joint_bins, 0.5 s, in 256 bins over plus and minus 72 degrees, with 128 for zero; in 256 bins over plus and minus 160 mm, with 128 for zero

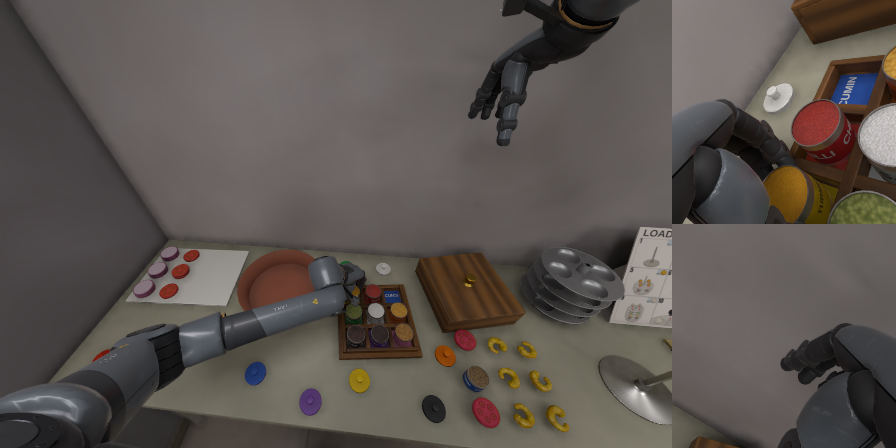R joints 85 70 -40 89 -103 96 -145, 577 -187 578, 0 0 -100, 100 0 0, 96, tips 17 -13 122, 29 106 123, 6 107 125, -18 107 121. L joints 30 31 -60 94 20 -51 39, 558 19 52, -1 -1 -100, -87 49 0, 41, tips 17 -17 124, 26 -75 125, 6 -75 125, -14 -43 56. Torso joints 813. Base. Camera 133 11 724, 73 10 -67, 14 -99 0

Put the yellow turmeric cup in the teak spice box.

128 128 128 128 128 128 128 255 128 128 128 128 128 128 128 128 128 128 128 128 128 128 128 128 128 128 128 139 128 139 129 129 120 129 128 120 129 128 129 130 128 128 128 128
